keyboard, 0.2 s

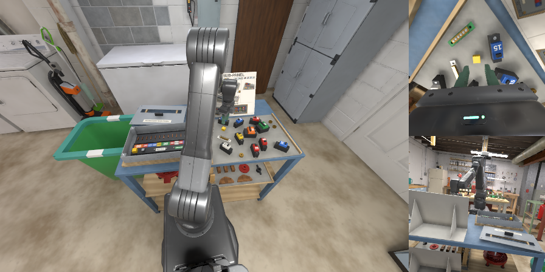R 131 572 657, 0 100 -1, 54 1 84, 36. Camera 667, 0 74 67, 100 0 0

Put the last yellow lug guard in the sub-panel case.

> a1
